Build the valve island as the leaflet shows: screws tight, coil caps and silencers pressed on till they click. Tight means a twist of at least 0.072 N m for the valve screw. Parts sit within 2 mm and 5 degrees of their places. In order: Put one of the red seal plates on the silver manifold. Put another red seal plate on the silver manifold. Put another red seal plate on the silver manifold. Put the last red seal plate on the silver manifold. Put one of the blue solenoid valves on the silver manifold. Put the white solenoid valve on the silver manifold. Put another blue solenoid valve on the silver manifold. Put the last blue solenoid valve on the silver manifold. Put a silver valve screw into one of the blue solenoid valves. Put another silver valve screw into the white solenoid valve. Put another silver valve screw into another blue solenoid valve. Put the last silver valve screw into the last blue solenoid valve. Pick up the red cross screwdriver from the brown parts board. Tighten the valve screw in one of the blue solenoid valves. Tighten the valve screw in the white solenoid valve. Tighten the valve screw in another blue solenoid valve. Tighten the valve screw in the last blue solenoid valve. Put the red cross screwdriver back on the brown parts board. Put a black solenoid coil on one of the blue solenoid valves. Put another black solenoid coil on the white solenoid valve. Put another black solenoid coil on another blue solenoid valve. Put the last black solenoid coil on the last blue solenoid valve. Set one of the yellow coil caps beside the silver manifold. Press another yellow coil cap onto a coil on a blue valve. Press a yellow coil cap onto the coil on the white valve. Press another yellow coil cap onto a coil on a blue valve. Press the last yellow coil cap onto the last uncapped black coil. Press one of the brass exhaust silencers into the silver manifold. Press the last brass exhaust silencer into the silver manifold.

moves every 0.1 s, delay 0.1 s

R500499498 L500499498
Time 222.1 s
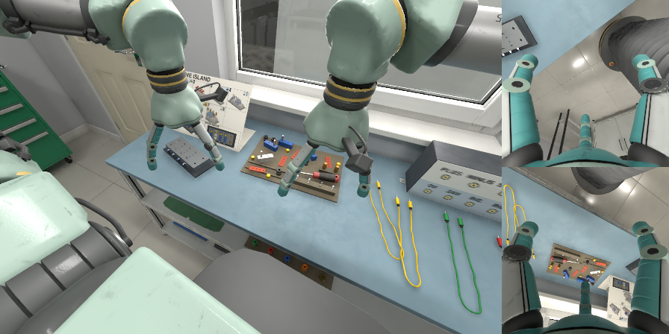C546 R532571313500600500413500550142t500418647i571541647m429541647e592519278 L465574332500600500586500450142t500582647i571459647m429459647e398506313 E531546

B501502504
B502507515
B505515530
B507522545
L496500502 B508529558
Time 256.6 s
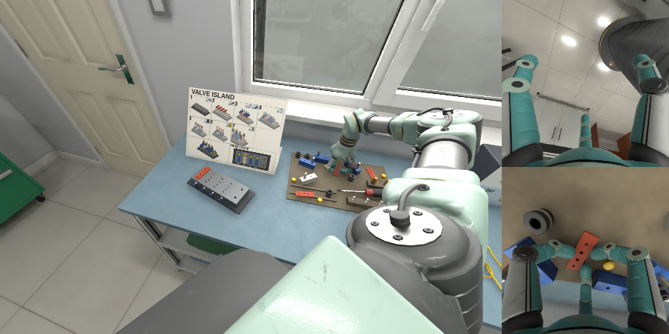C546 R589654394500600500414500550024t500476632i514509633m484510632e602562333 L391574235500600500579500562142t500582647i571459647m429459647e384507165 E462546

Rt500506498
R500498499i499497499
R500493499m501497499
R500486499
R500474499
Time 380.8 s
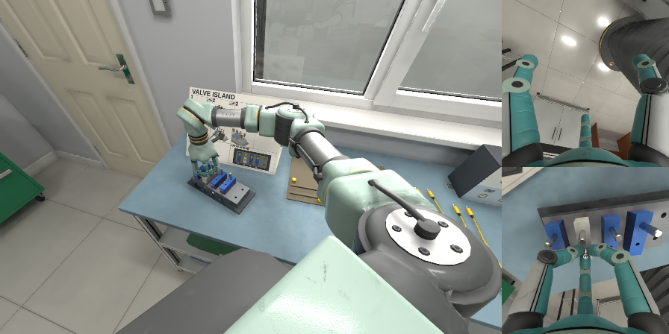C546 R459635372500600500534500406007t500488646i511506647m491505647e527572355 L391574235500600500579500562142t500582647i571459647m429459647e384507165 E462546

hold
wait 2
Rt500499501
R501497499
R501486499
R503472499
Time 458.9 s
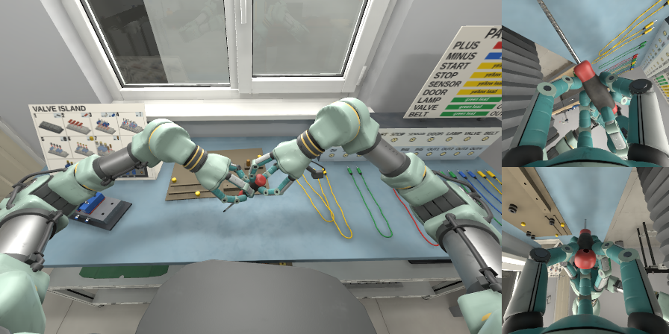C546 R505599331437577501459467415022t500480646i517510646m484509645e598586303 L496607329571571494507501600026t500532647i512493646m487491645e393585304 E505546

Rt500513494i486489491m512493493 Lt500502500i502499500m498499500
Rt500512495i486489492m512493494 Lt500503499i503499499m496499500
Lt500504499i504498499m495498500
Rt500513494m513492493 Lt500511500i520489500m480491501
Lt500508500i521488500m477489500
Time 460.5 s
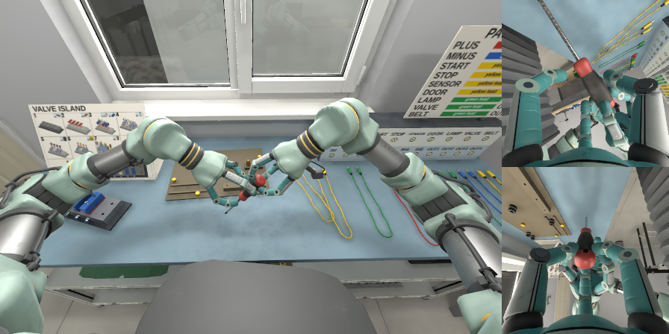C546 R505599331437578500459467415022t500480646i517510646m484509645e597586303 L493604329571571495507500600063t500539647i534480647m466480646e391583303 E505546

Ri489489493m510494495 L464472502499499504500
R501498499501499499500 L467481503498497509500
R501496499502497497500t500511495 L471491504497496515500
R501492499504494494500m509494495 L473498505497494518500
R500488499507490490500 L475502504497494520500
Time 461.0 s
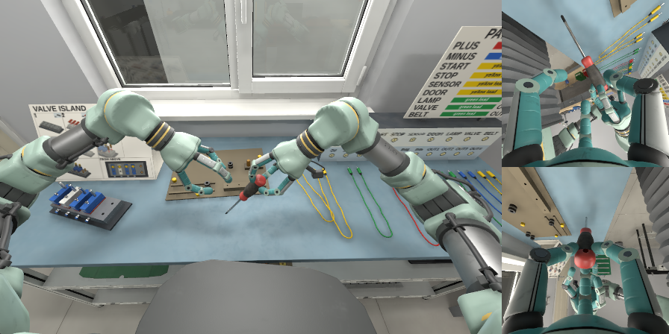C546 R505599331438578500460469414022t500480646i517509646m484509645e598585303 L477594331564577495504503600063t500539647i534480647m466480646e383572300 E505546

R499486499509486488500 L474504504498493520500
R499484499509484486500 L474505504498493520500
R499484498509483486500t500513494i487489492m511493494 L473506504499493520500
R499484499508483486500t500515493i484488490m513491492 L474506504499493520500
R499485498508483486500t500517492i483487489m515490491 L475505504499492520500
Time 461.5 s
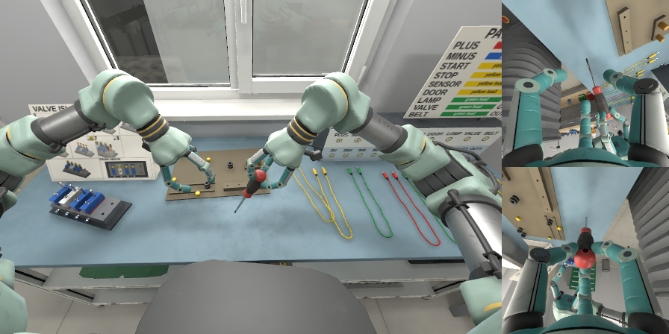C546 R505594331454589499475486404022t500480646i517509646m484509645e593570310 L464597333538592497492506599063t500539647i534480647m466480646e383562302 E505546

R500485499507483486500 L475505504500492520500
R500485499506482486500 L474506504501492520500
R499484499505482486500t500516492 L471507504501493518500
R499484498505482486500 L469507505501494515500
R499485498504482486500 L468507505501496510500
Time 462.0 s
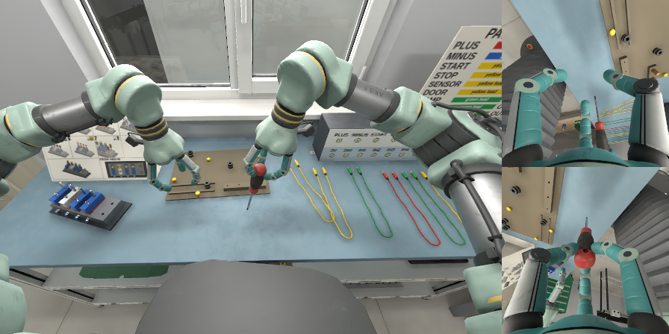C546 R505588331474597499501499400022t500480646i517509646m484509645e585552315 L451601335509600500478502598063t500539647i534480647m466480646e384554304 E505546

R499485499503482486500 L471506504
R499485499502482486500 L481504503
R500484498502483487500
R501481498502488491500e483475499
R501478499
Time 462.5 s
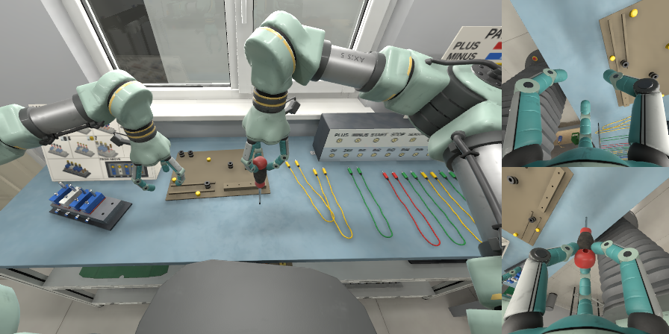C546 R505582331497600500530501405022t500480646i517509646m484509645e575535316 L440604338500600501475500597063t500539647i534480647m466480646e381553300 E505546

R501483499500498499500 L502498498
hold
hold
hold
hold
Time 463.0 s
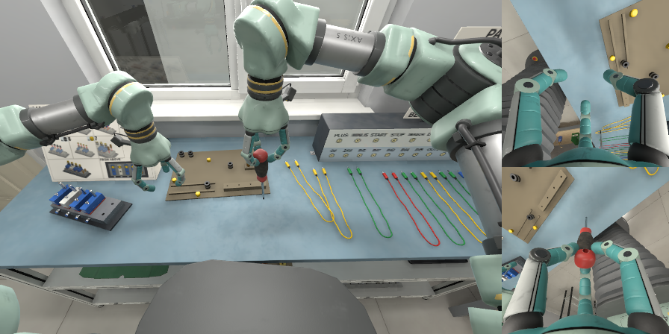C546 R505577331500600500535500406022t500480646i517509646m484509645e572530315 L440604338500600501475500597063t500539647i534480647m466480646e380553300 E505546

B500503500
B500508501
B499514501
B498520502
B498526502
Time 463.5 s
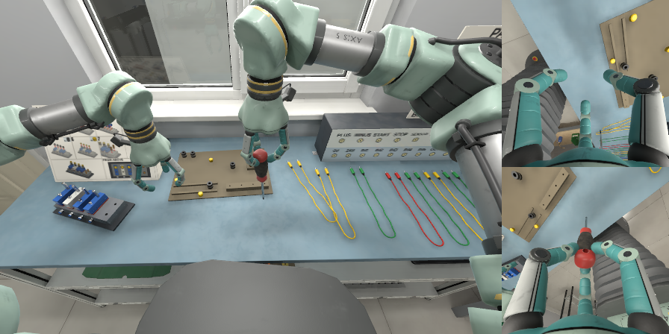C546 R505577331500600500535500406022t500480646i517509646m484509645e572530315 L439604338500600501475499597063t500539647i534480647m466480646e380553300 E505546

R498498498 B498532503
B498537503
Rt500517492i483487489m515489490 B498542503
B498546503
B497551504
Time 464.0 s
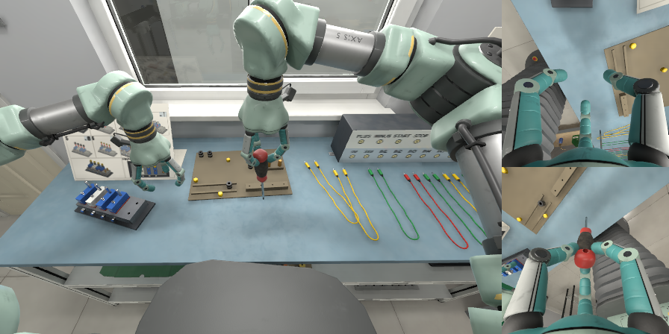C546 R505577331500600500535500406022t500480646i517509646m484509645e574530315 L439604338500600501475499597063t500539647i534480647m466480646e382553300 E505546

B496555505
B496559505
B496562505
B496564505
B496566506
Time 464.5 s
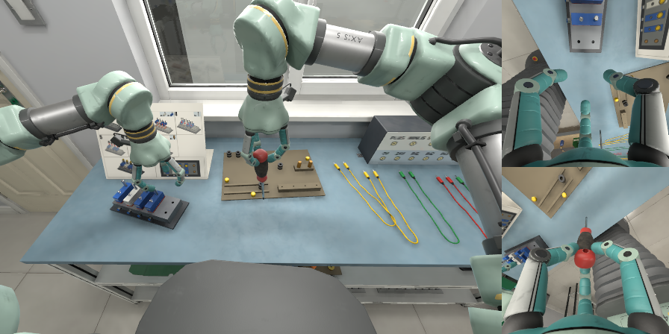C546 R505577331500600500535500406022t500480646i517509646m484509645e572530316 L440604338500600501475499597063t500539647i534480647m466480646e380553300 E505546

B496568506
B496570506
B496570505
B496570505
B496570506
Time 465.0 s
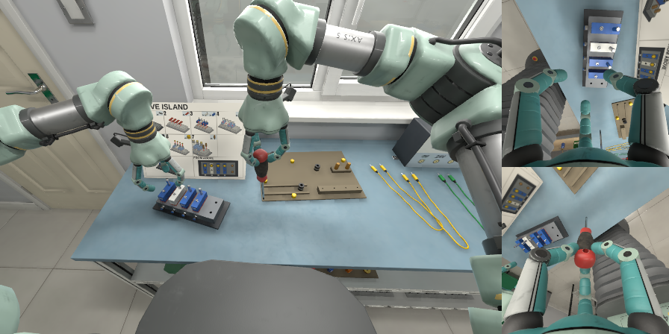C546 R505577331500600500535500406022t500480646i517509646m484509645e573530315 L440604338500600501475500597063t500539647i534480647m466480646e380553300 E505546

B495569506
B495567506
B496565505
B497563505
B496560505
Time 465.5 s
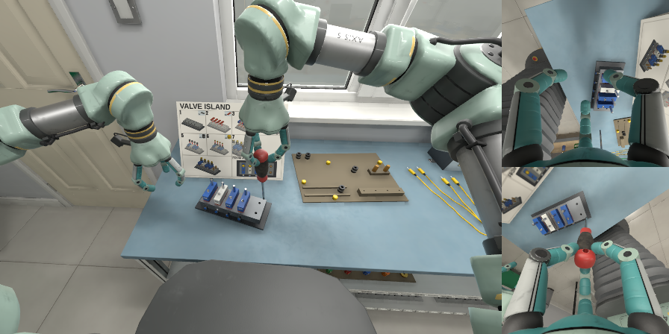C546 R506577331500600500535500406022t500480646i517509646m484509645e577530315 L440604338500600501475499597063t500539647i534480647m466480646e384553301 E505546

B496556505
B497552504
B498548504
B497544504
B497539503
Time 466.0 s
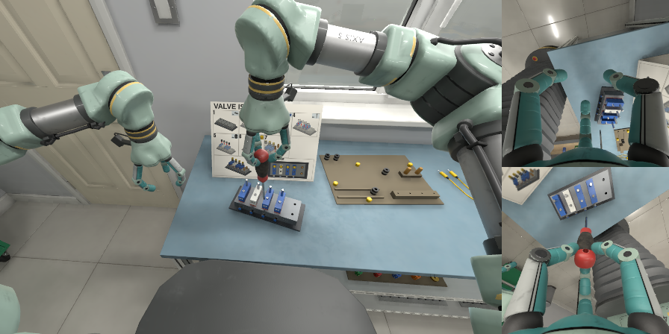C546 R506577331500600500535500406022t500480646i517509646m484509645e576530315 L440604338500600501475500597063t500539647i534480647m466480646e384553301 E505546

B498534502
B499528502
B499523502
B499517502
B499511501
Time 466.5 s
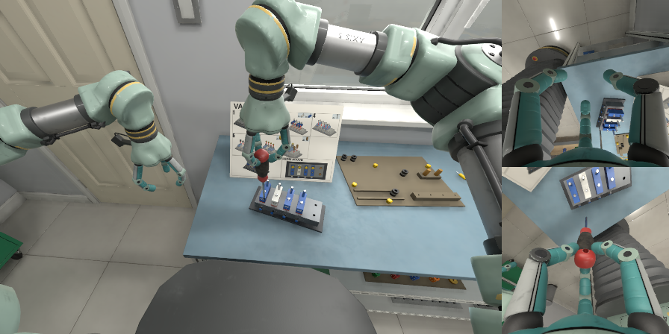C546 R506577331501600500535500406022t500480646i517509646m484509645e575530315 L440604338500600501475500597063t500539647i534480647m466480646e382553301 E505546

hold
hold
hold
hold
hold
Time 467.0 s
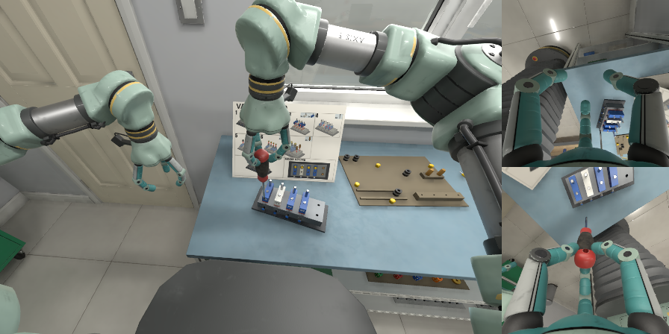C546 R506577331500600500535500406022t500480646i517509646m484509645e573530315 L440604338500600501475499597063t500539647i534480647m466480646e380553301 E505546

hold
hold
hold
hold
hold
